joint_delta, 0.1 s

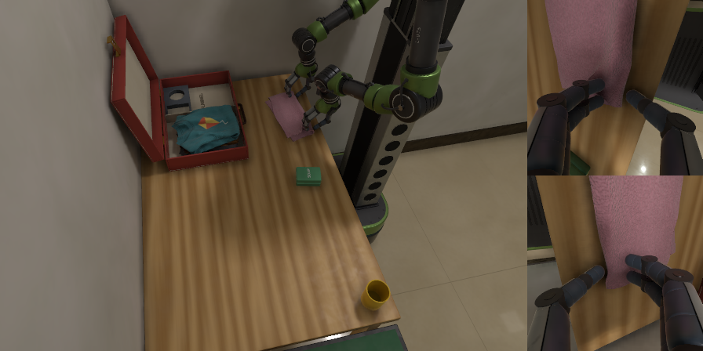R joints -10 -36 101 5 -81 2, 209 -184 25, 40 10 -91, 91 7 41, 26, tips 0 -22 145, 12 21 147, -12 21 147. L joints -67 -22 94 17 -75 64, 190 15 25, 41 -4 -91, -91 -7 -41, 26, tips 0 22 145, 12 -21 147, -12 -21 147. Torso joints 777. Base. Camera 591 953 1050, -13 -58 -80, -98 21 1

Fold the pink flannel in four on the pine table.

R499498504501497501518t500486501i500505500m500505500 L498499503500498502519t500515501i500495500m500495500 B500500500
